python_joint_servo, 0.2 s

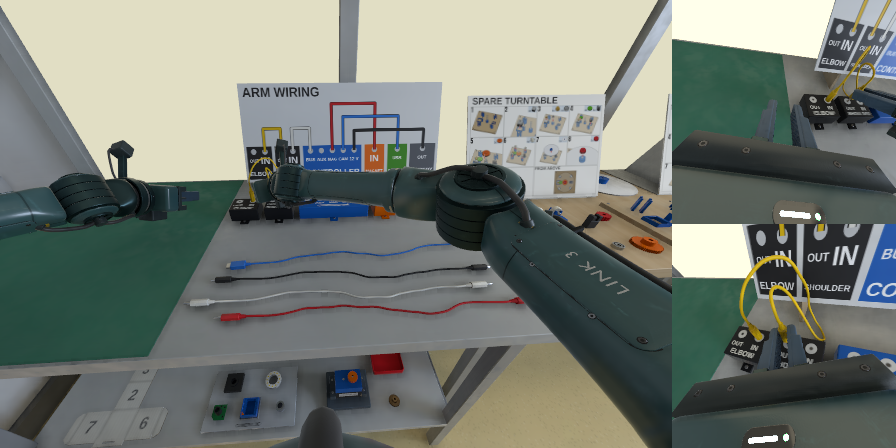R joints 94 -5 -106 54 -133 35 66, 696 138 73, 79 39 -47, 44 -90 0, 11. L joints 107 65 -115 102 -133 28 56, 630 316 98, 87 -17 -46, -19 -98 0, 21. Torso joints 232. Base. Camera 117 -4 376, 81 -4 -59, -5 -100 0
right.servo_j([1.637, -0.089, -1.843, 0.947, -2.314, 0.603, 1.153])
right.gripper.move(0.011)
left.servo_j([1.874, 1.135, -1.999, 1.772, -2.322, 0.493, 0.982])
left.gripper.move(0.021)
torso.move(0.232)
base.move(0.000, 0.000, 0.000)

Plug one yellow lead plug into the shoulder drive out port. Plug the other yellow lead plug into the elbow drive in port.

right.servo_j([1.622, -0.092, -1.846, 0.941, -2.331, 0.596, 1.164])
right.gripper.move(0.000)
left.servo_j([1.874, 1.135, -1.999, 1.771, -2.321, 0.492, 0.982])
